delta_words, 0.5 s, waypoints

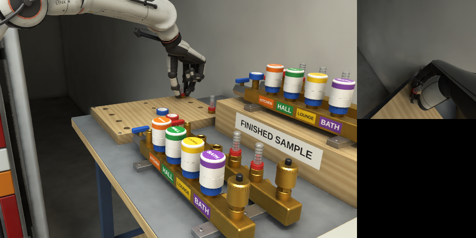R 17 289 1083, 1 100 -1, 64 0 76, 18, tips 21 47 177, 34 88 178, 9 85 178, -14 57 94, -31 56 84. Base. Camera 1202, 1 34 94, 100 -2 0

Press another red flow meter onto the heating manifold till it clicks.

R right 0 close 2t500499500i500493501m500500500r500500500l500500500 B500500500
